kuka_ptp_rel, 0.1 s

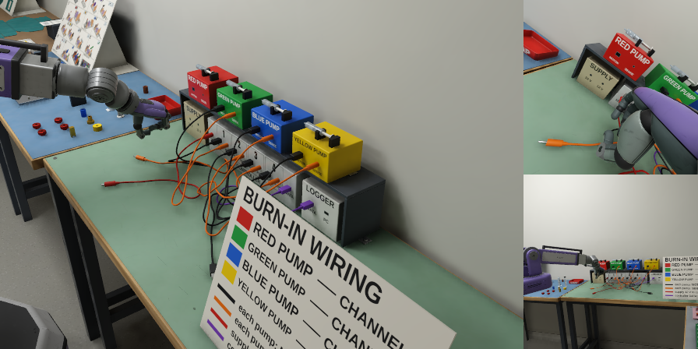R joints 2 77 53 35 -44 -45, 675 76 900, 6 14 -99, 89 44 12, 7, tips 17 29 104, 18 67 105, 7 37 87, -8 32 78, -18 32 71. Torso joints 704. Base. Camera 730 -1240 1530, 15 85 -51, 98 -18 -1

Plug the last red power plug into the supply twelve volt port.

PTP_REL {A1 0.89, A2 -0.15, A3 1.9, A4 1.28, A5 -2.59, A6 -5.11}
